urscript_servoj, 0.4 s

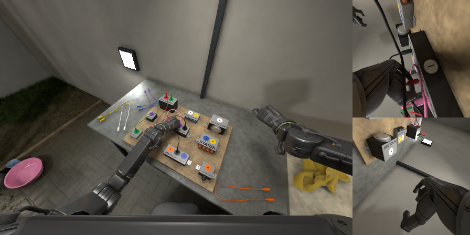R joints 37 97 -63 135 -12 -44 28, 472 -400 236, 67 -64 -38, 69 72 0, 32, tips 12 9 91, 13 70 92, 6 37 62, -8 34 55, -17 33 50. L joints 13 11 -31 94 -155 28 105, 576 17 60, 87 5 -48, -12 99 -11, 0, tips 12 -30 90, 15 -48 92, 6 -38 52, -9 -36 47, -18 -35 42. Torso joints 821. Base. Head 0 50. Camera 127 -2 622, 64 0 -77, 0 -100 0
servoj([0.6417, 1.6949, -1.0990, 2.3498, -0.2126, -0.7618, 0.4900]) # right
rq_move(153) # right
set_thumb([0.012, 0.009, 0.091]) # right
set_index([0.013, 0.070, 0.092]) # right
set_middle([0.006, 0.037, 0.062]) # right
set_ring([-0.008, 0.034, 0.055]) # right
set_little([-0.017, 0.033, 0.050]) # right
servoj([0.2349, 0.1959, -0.5475, 1.6371, -2.7139, 0.4919, 1.8392]) # left
rq_move(254) # left
set_thumb([0.012, -0.030, 0.090]) # left
set_index([0.015, -0.048, 0.092]) # left
set_middle([0.006, -0.038, 0.052]) # left
set_ring([-0.009, -0.036, 0.047]) # left
set_little([-0.018, -0.035, 0.042]) # left
set_torso([0.821])
set_base([0.000, 0.000, 0.0000])
set_head([0.0010, 0.8734])

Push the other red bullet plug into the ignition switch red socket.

servoj([0.6424, 1.6926, -1.0962, 2.3486, -0.2065, -0.7618, 0.4842]) # right
set_thumb([0.013, 0.008, 0.091]) # right
set_middle([0.006, 0.036, 0.062]) # right
servoj([0.2333, 0.2025, -0.5528, 1.6192, -2.7035, 0.4724, 1.8319]) # left
rq_move(255) # left
set_thumb([0.019, -0.055, 0.072]) # left
set_index([0.021, -0.024, 0.071]) # left
set_middle([0.006, -0.037, 0.053]) # left
set_ring([-0.009, -0.035, 0.047]) # left
set_head([-0.0015, 0.8737])
